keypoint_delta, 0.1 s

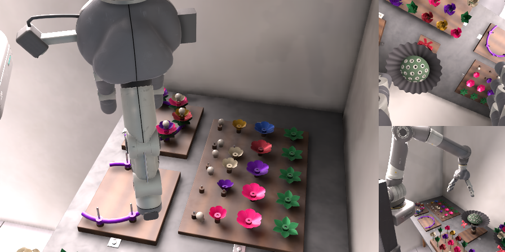R -58 334 409, 0 100 0, -19 0 98, 152, tips 0 -92 176, 30 90 178, 0 90 178, -30 90 178. Base. Camera 1565, 0 61 79, 100 0 0

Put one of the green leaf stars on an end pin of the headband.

R499499501501500500501501500 B484499551
